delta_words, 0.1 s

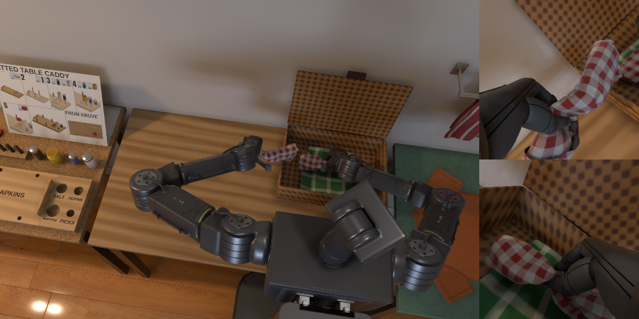R 342 1340 669, -16 99 7, 12 -5 99, 0, tips 14 30 105, 18 42 106, 3 41 106, -11 39 102, -23 40 92. L 66 1229 649, 5 99 9, -28 10 -95, 0, tips 15 -32 105, 19 -44 106, 4 -40 106, -10 -35 101, -23 -40 92. Base. Camera 1420, 1 89 45, 100 -1 0

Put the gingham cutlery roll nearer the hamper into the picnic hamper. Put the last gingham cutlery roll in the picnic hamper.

R right 2 down 17 away 19 tipnear 1t503536480i497478489m502489493r500500500l500500500 L left 9 near 2 tipleft 1t503464479i497523489m501511493r501502499l500500500 B500500500
